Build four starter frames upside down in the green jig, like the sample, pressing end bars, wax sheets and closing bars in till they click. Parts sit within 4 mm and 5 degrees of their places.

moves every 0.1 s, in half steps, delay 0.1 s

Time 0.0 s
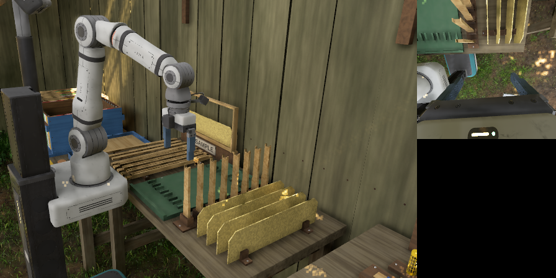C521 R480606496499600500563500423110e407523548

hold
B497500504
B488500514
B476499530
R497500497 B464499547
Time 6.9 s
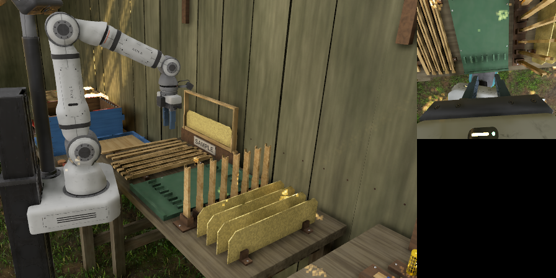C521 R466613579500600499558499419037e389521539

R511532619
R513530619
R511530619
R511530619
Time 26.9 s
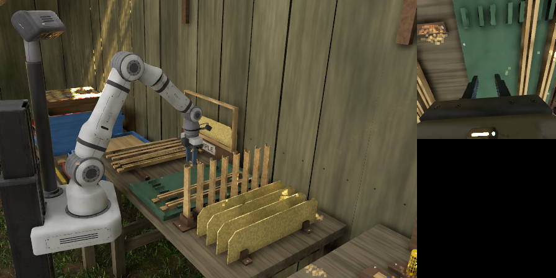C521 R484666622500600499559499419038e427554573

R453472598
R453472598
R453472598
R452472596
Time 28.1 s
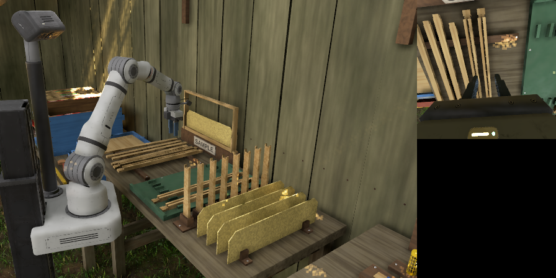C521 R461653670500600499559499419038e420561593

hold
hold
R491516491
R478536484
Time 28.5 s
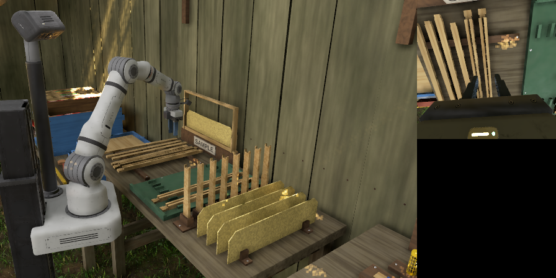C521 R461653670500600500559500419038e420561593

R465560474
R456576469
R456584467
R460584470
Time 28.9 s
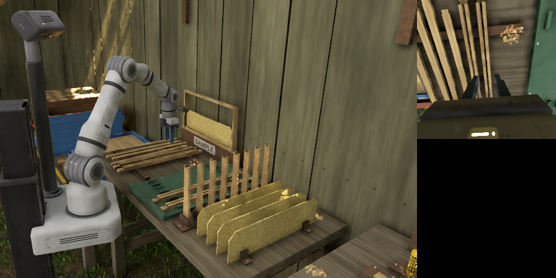C521 R454665664500600500559500419038e418560593

R473578479
R485570488
R494556497
R498546498
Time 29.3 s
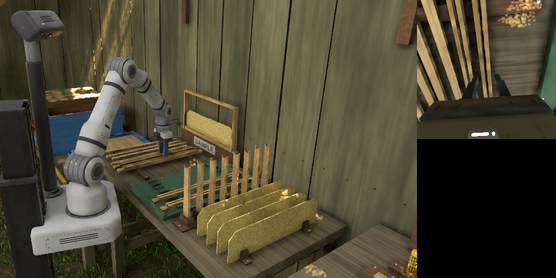C521 R449682661500600500559500419038e418563597

R500526500
hold
hold
R500498500500500500463
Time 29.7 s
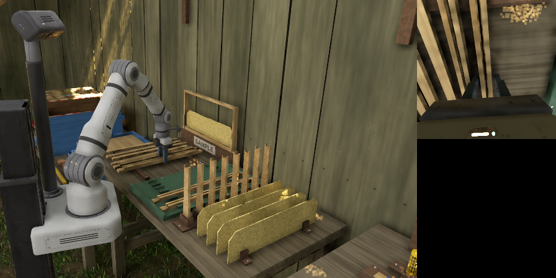C521 R449685661500600500559500419038e419565598

hold
hold
hold
hold
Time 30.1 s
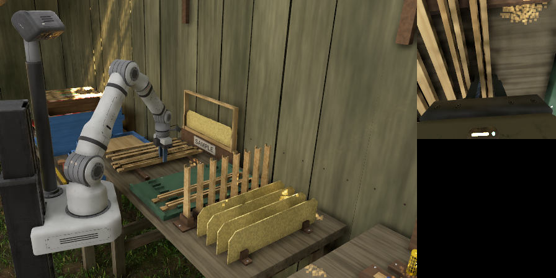C521 R449685661500600500559500419025e419565598

hold
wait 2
R500478500
R500454498
R507434489
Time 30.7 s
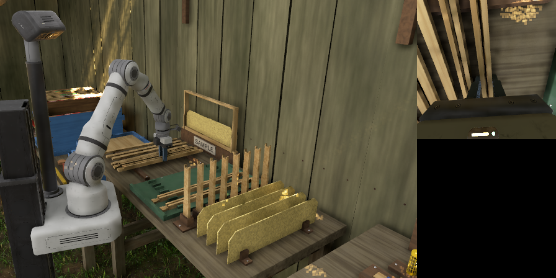C521 R449681661500600500559500419025e418563596

R515434476
R533452454
R549474432
R563492414
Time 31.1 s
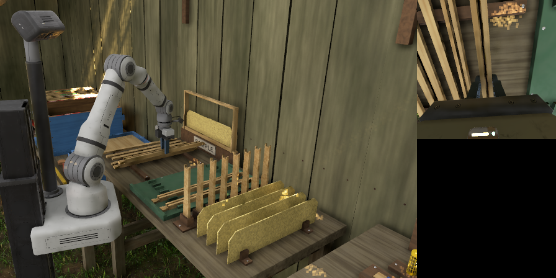C521 R455672652500600500559500419025e418557588

R566496408
R566498406
R566500406
R568502406
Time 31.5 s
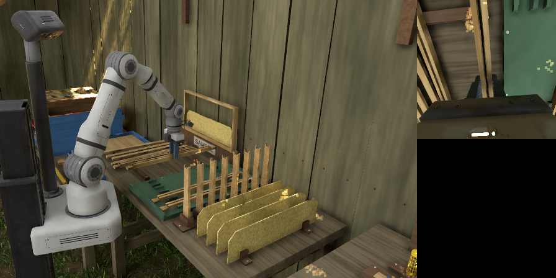C521 R468671634500600500559500419025e422554578

R568500406
R568498406
R566500408
R561506417
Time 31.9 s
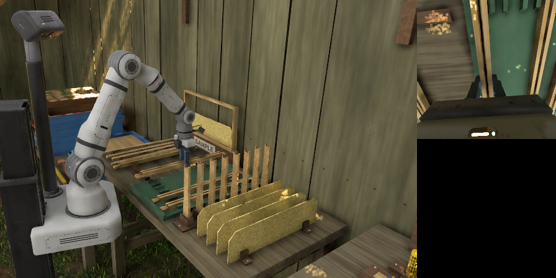C521 R481672615499600500559500419025e427553570

R550516430
R533528454
R515534476
R505526493
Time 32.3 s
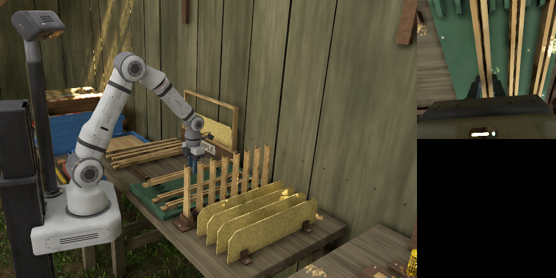C521 R489676605500600500559500419025e432554568

hold
R500500500
hold
hold
R500508500
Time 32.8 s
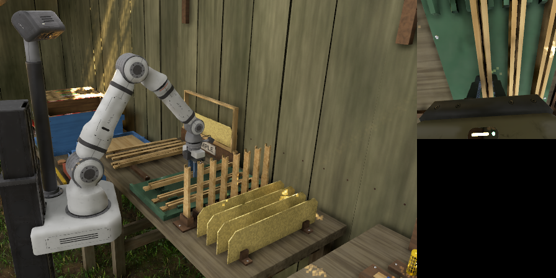C521 R489678605500600500559500419025e433555568

R500518500
R500524500
R500522500
R500520500
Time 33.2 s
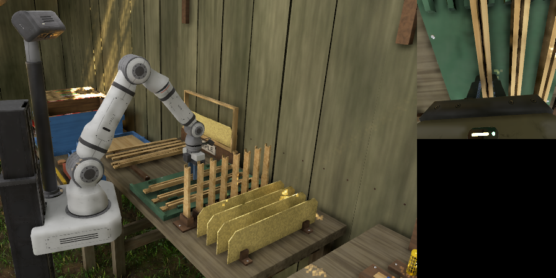C521 R489682605500600500559500419025e435556569

R500520500
hold
hold
R498502498
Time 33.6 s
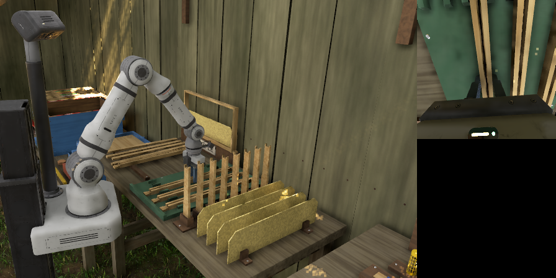C521 R489684605500600500559500419025e437557570

hold
hold
R500500500
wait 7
R500500500500500500513
hold
hold
hold
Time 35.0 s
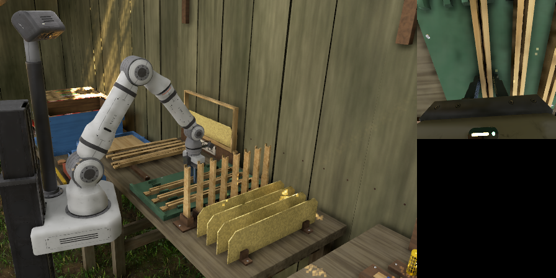C521 R489684605500600500559500419038e437557570

hold
hold
R496478504
R493456511
R482442536
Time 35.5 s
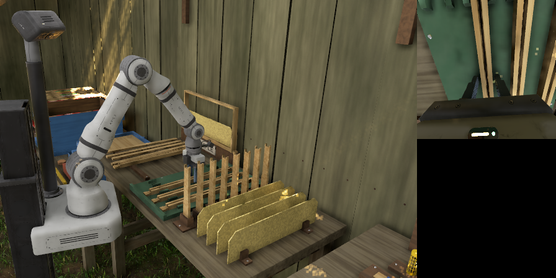C521 R488680606500600500559500419038e434556569

R471444562
R459454587
R453460598
R451468602
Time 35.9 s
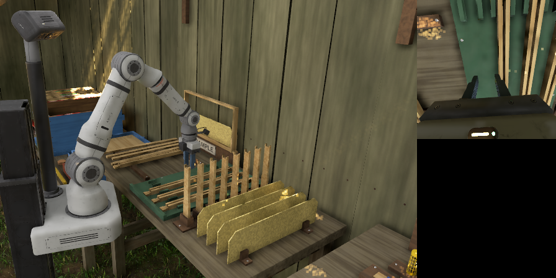C521 R481671621500600500559499419038e427554573

R451468602
R451468602
R451468604
R451468604
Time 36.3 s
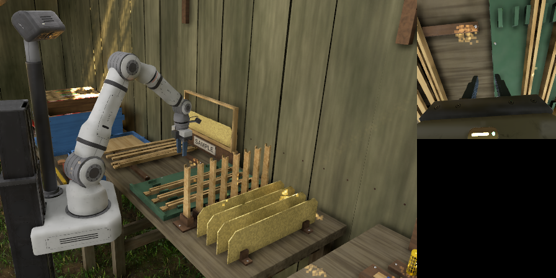C521 R472664641501600499559499419038e423555580

R451468602
R451468602
R451470602
R455470602
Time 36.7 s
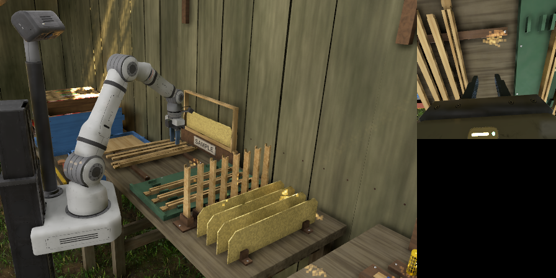C521 R462658662501600499559499419038e420559590

R456470593
R466476574
R476484551
R487492528
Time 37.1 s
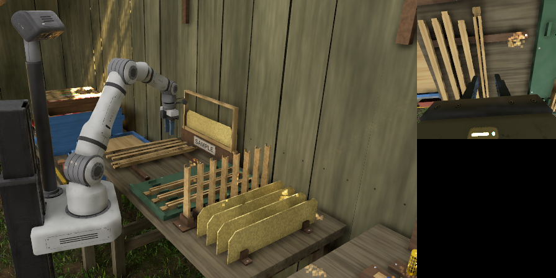C521 R455653677501600499559499419038e418564598

hold
hold
hold
hold
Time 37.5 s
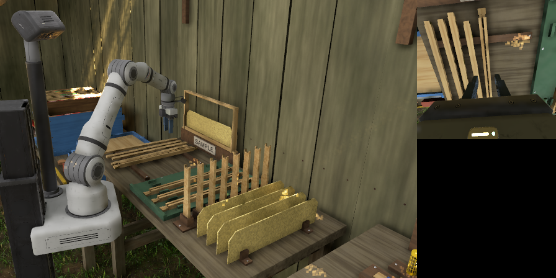C521 R454653679501600500559499419038e418564599

R491516493
R480536484
R465560474
R456574469
R454584467
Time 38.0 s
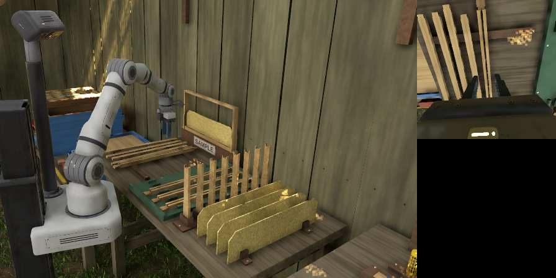C521 R449661675501600500559499419038e416563598

R461584472
R474578481
R485568488
R493558495
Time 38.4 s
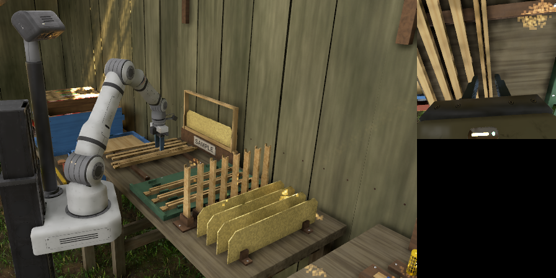C521 R443677670501600500559499419038e415565601

R498546498
R500528500
hold
hold
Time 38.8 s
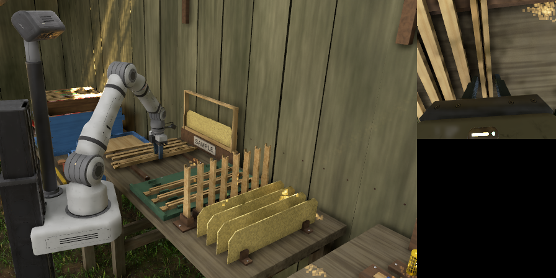C521 R442686670500600500559500419038e416567603

R500498500500500500463
hold
hold
hold
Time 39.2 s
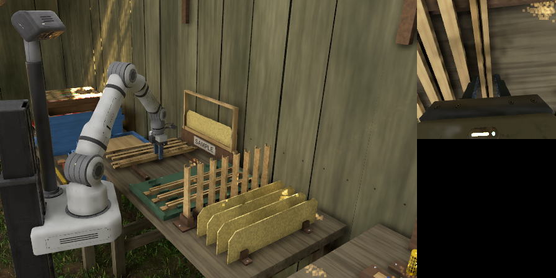C521 R442685670500600500559500419025e416567603

hold
hold
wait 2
R500476500
R502450498
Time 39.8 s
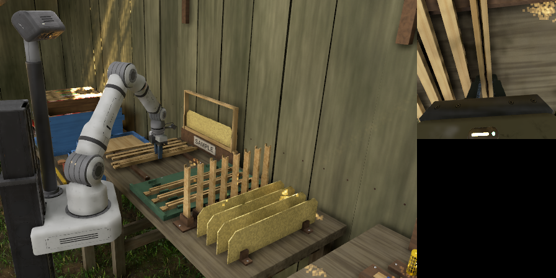C521 R442684670500600500559499419025e416567603

R509430487
R519432472
R540454445
R556478421
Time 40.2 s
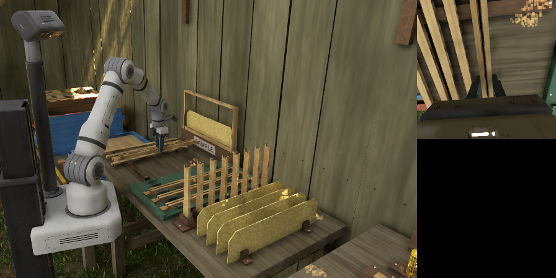C521 R446672665500600500559500419025e415561594

R568494406
R570498404
R571498401
R571500401
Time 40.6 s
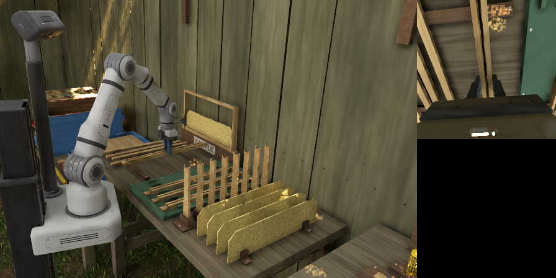C521 R460671646500600500559500419025e420556584

R571500399
R569500402
R566506408
R558514421
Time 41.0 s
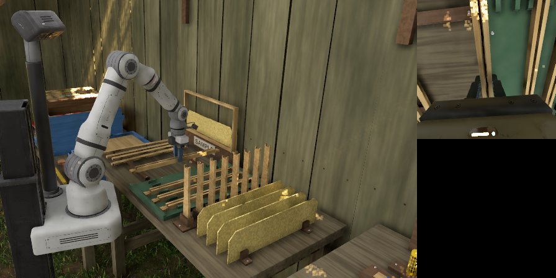C521 R473672626500600500559500419025e424553575

R538528447
R519534474
R507526491
R502512498
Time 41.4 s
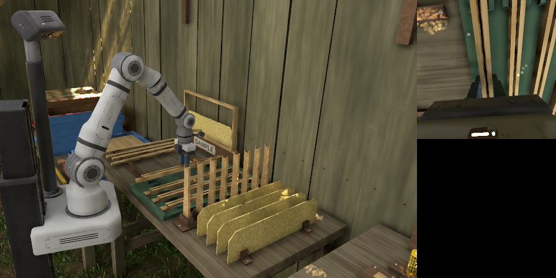C521 R479678619500600500559500419025e429555574

hold
hold
hold
hold
R500508500
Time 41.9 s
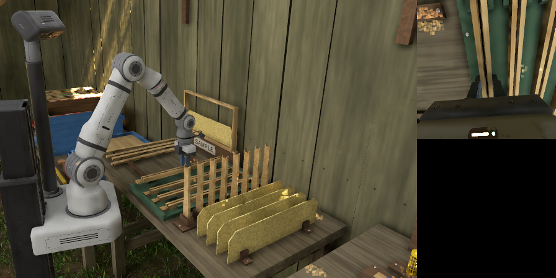C521 R479678619500600500559500419025e429555574

R500516500
R500524500
R498522500
R498522500
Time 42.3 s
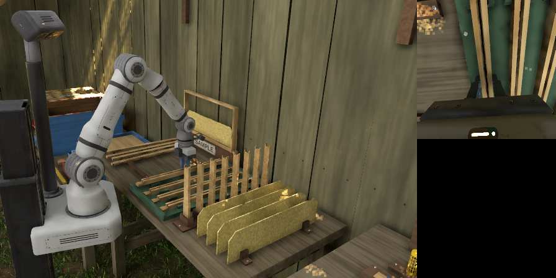C521 R479682619500600500559500419025e431556576

R500518500
R500512500
hold
hold
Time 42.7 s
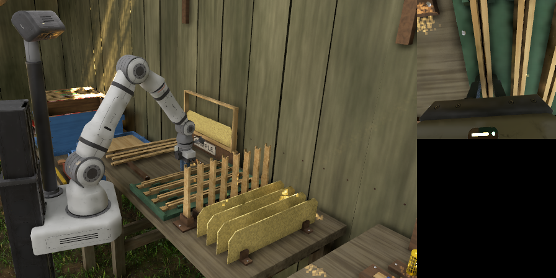C521 R479684619500600500559500419025e432557577

hold
R500500500
hold
hold
hold
R500500500500500500513
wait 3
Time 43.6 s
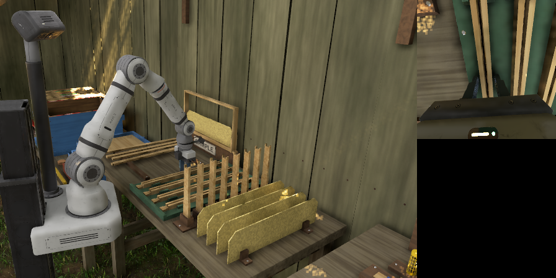C521 R479685619500600500559500419038e432557577

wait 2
R502478500
R510454497
R529430487
R548420477
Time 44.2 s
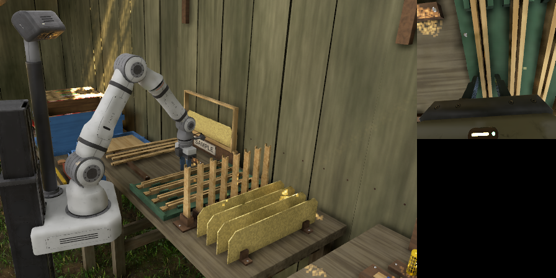C521 R481677618500600500559500419038e429555573

R567418470
R579422465
R584428462
R584430460
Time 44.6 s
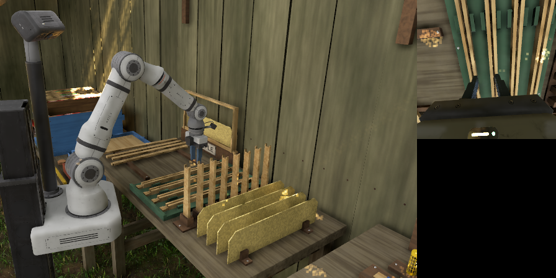C521 R496661611500600500559500419038e430553567

R582430461
R584428462
R584428462
R584428462
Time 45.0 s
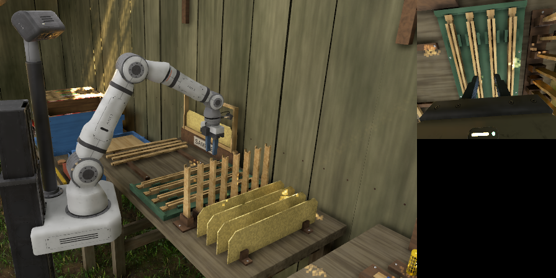C521 R512647604500600500559500419038e435555564

R582428463
R584430462
R586432460
R588438458498500500505
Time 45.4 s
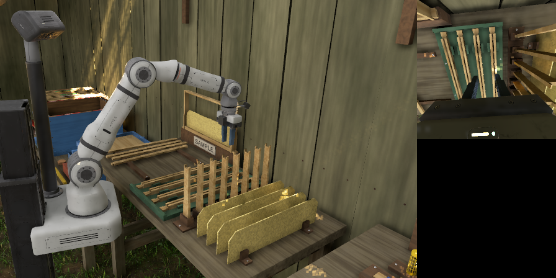C521 R529632596500600500559500419038e444559562

R591452451
R595468447
R594488441
R588502444
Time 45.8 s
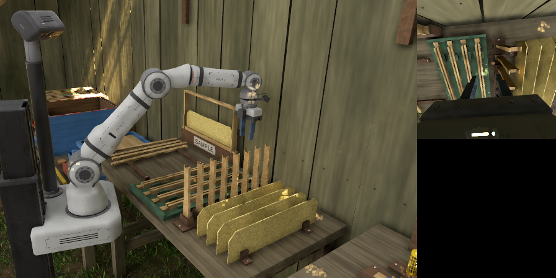C521 R550625584499600499559500419043e459570560

R569508454
R549508466
R526504483
hold
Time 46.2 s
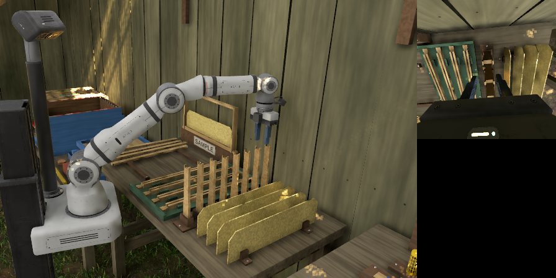C521 R558626578499600499559500419043e469580558

R502500500
hold
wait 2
R511512509
R522528516
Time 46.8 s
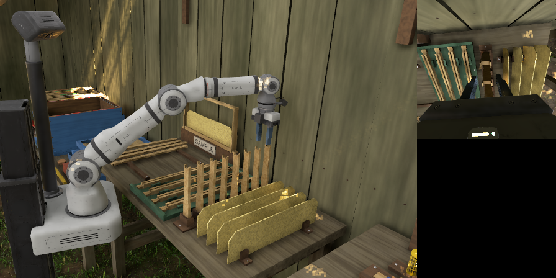C521 R559626578500600499559499419043e470581559

R531556523
R531572521
R520580514
R509580505
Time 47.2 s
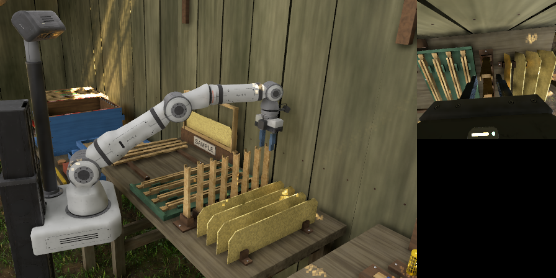C521 R565637582500600499559499419043e475590561

R500566500
R498548500
R500526500
R500510500
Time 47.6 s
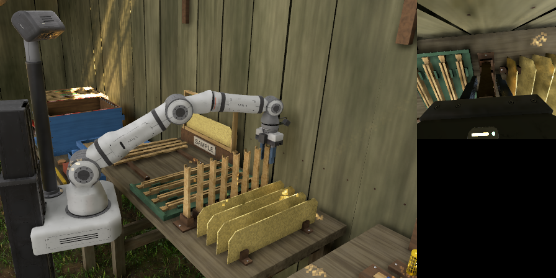C521 R565650583499600499559500419043e475590561

hold
R500500500500500500460
R498498500500500500460
R498498500500500500460
